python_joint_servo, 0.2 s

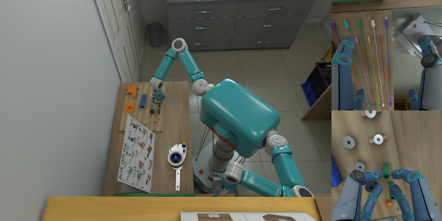R joints 77 129 -105 131 94 -60 -64, 210 -528 82, -1 1 -100, 21 98 1, 26, tips 0 -19 123, 20 0 123, 0 20 123, -20 0 123. L joints 100 70 -65 112 -65 101 -23, 390 234 305, 0 0 -100, 0 -100 0, 126, tips 0 73 123, 73 0 123, 0 -73 123, -73 0 123. Torso joints 406. Camera 774 310 1476, -33 -44 -83, -75 66 -5
right.servo_j([1.340, 2.253, -1.827, 2.287, 1.636, -1.039, -1.125])
right.gripper.move(0.026)
right.move_thumb(0.000, -0.019, 0.123)
right.move_index(0.020, 0.000, 0.123)
right.move_middle(0.000, 0.020, 0.123)
right.move_ring(-0.020, 0.000, 0.123)
left.servo_j([1.745, 1.221, -1.135, 1.954, -1.137, 1.758, -0.393])
left.gripper.move(0.126)
left.move_thumb(0.000, 0.073, 0.123)
left.move_index(0.073, 0.000, 0.123)
left.move_middle(0.000, -0.073, 0.123)
left.move_ring(-0.073, 0.000, 0.123)
torso.move(0.406)

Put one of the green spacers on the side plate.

right.servo_j([1.336, 2.248, -1.833, 2.286, 1.630, -1.030, -1.121])
right.move_middle(0.000, 0.021, 0.123)
